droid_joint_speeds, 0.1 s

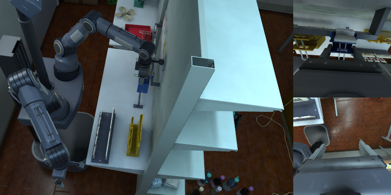R joints 51 -3 -5 93 -12 73 -54, 226 -549 222, 0 0 -100, 0 -100 0, 110. L joints -41 45 -22 57 -3 88 24, 527 7 256, 0 0 -100, 0 -100 0, 65. Torso joints 561. Base. Camera 459 -895 1436, 7 55 -83, 99 7 13

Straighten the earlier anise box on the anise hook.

[0.00, 0.00, 0.00, 0.00, 0.00, 0.00, 0.00, 0.00, 0.00, 0.00, 0.00, 0.00, 0.00, 0.00, 0.00, 0.28, 0.000, 0.000, 0.000, 0.00]
